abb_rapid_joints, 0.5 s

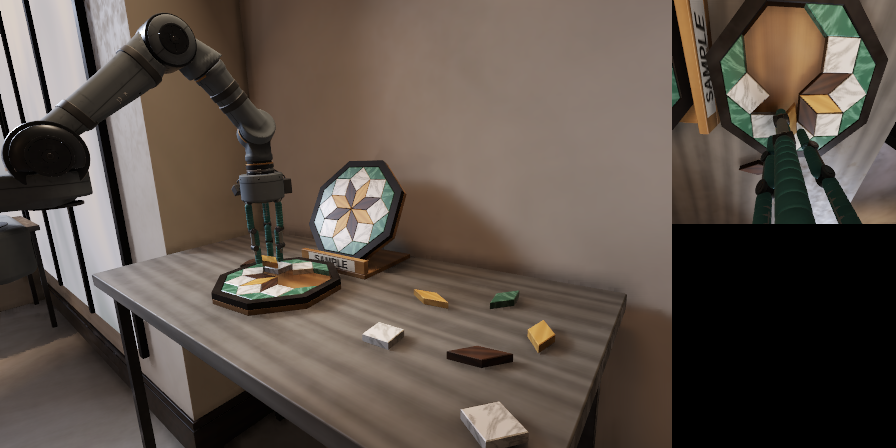R joints 29 -25 41 100 -11 45 24, 587 -102 64, 1 1 -100, -64 -77 -1, 41. Torso joints 769. Base. Camera 76 -834 317, 70 68 -21, 69 -72 -6
MoveAbsJ [29.0,-25.0,41.3,100.0,-10.9,44.6,23.8], vmax, fine, tool0;
g_MoveTo 41.2;
Set_torso [769.2];
Set_base [0.0,0.0,0.0];

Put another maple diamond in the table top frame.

MoveAbsJ [31.5,-26.9,41.7,100.8,-10.6,43.2,29.5], vmax, fine, tool0;
g_MoveTo 38.3;
Set_torso [768.0];
